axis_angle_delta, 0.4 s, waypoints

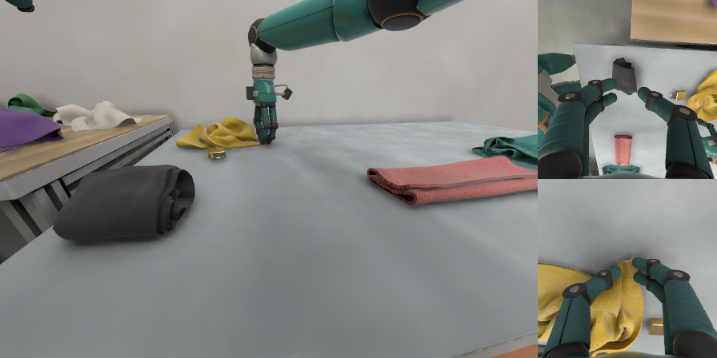R 690 -168 174, 0 1 -100, -99 -14 -1, 16, tips 0 -17 145, 12 15 147, -12 16 146. L 404 112 371, 1 0 -100, 99 -12 1, 28, tips 0 23 145, 12 -22 147, -12 -22 147. Base. Head -17 26. Camera 182 -27 293, 86 -27 -44, -30 -95 0

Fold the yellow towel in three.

right position: 0.0 -0.1 -0.4; rotation: -0.73 0.67 -0.15 0.2; gripper: 0.4; thumb: 0.0 0.6 0.0; index: 0.0 -0.7 0.0; middle: 0.0 -0.6 0.0
left position: 0.1 0.0 0.0; gripper: 2.8; thumb: 0.0 0.0 0.0; index: 0.0 0.0 0.0; middle: 0.0 0.0 0.0
base: 0.0 0.0 0.0
